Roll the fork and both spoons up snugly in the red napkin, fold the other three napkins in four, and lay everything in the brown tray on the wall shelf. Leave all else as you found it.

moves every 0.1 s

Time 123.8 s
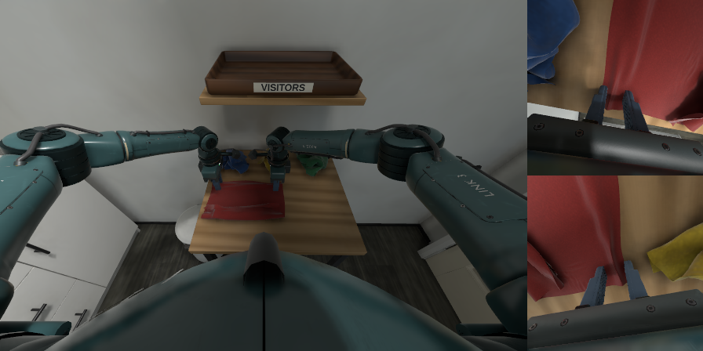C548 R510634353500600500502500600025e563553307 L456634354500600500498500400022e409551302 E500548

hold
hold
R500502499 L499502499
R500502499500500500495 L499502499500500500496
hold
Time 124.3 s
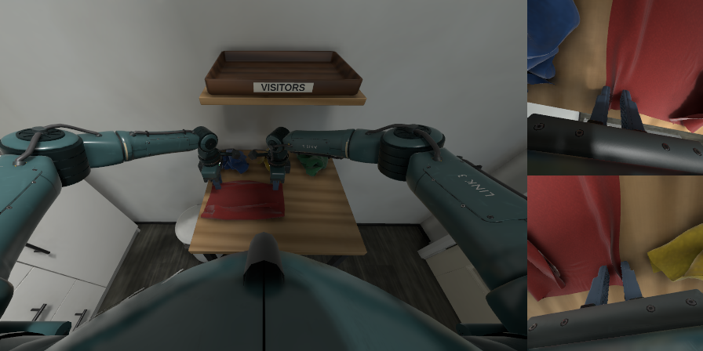C548 R510634352500600500502500600019e563553307 L456634354500600500498500400017e409551302 E500548

R501502499500500500495 L500502498500500500496
R501502498
R501502498500500500495 L499502498499500500496
L499502498
R501502499500500500497 L500502498500500500497
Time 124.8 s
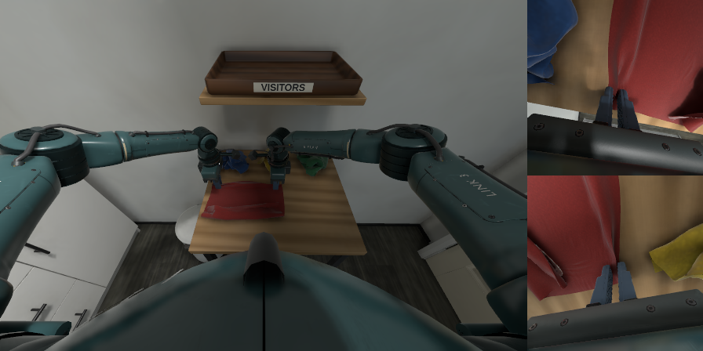C548 R510634352500600500502500600006e564553306 L456634353500600500498500400005e408551301 E500548

R500502498 L500502497
L499501497499500500505
Le501497501
R501502499
R501502499499500499497 L500501500500500500497
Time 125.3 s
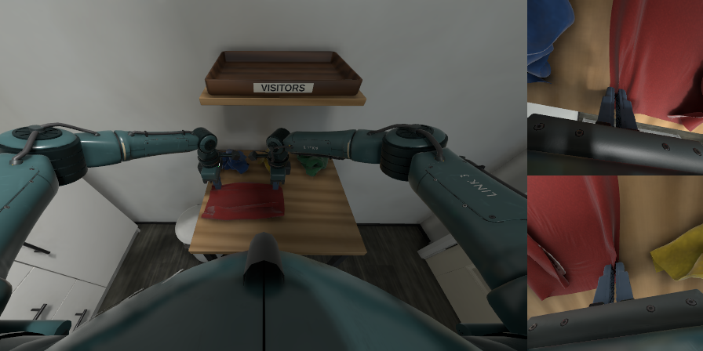C548 R510634351500600500502500600002e564553306 L455634352500600500498500400004e408550301 E500548

hold
R500502500500500500500
R501502499
hold
R500502499500500500504 L500501500500500500504
hold
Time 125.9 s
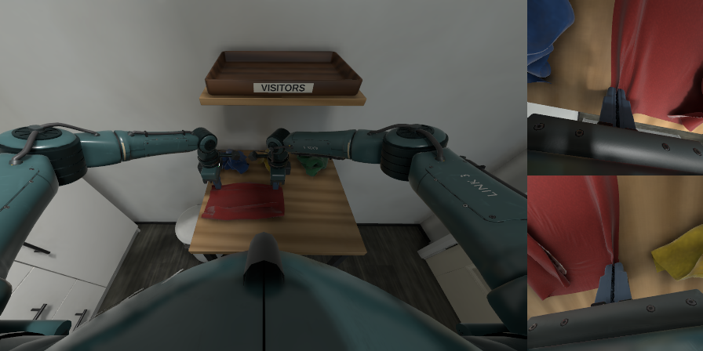C548 R510634351500600501502499600002e565553306 L456634352500600500498500400002e408550301 E500548

hold
R501502500
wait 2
R500496498504500499500 L500494498504500500500
R500489497509500499500 L500486497509500500500
R500483496512500500500 L500479497512500500500
R500482495512500501500 L501478496512500500500
